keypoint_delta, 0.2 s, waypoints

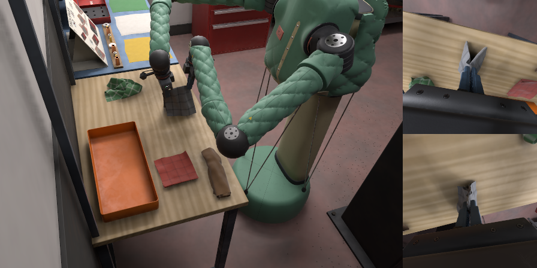R -105 1044 1260, 12 98 15, -35 -10 93, 5. L -3 1019 1295, -17 98 -6, 31 0 -95, 4. Base. Camera 2011, 4 72 70, 100 -5 0

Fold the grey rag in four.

R495475526498499502502501494 L497480525495500504497500496 B500500500
